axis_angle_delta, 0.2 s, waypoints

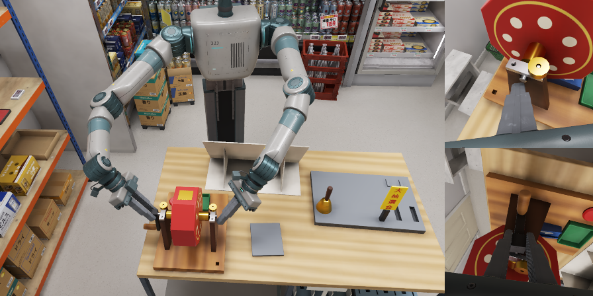R 792 -363 185, 23 55 -81, -97 19 -15, 23. L 839 -123 165, 23 -62 -75, -94 -33 -1, 0. Base. Camera 1493 -164 1216, -69 6 -72, 12 99 -3

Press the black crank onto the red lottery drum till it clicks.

right position: 0.0 0.1 0.0; gripper: 0.0
left position: 0.0 0.0 0.0; gripper: 0.0
base: 0.0 0.0 0.0
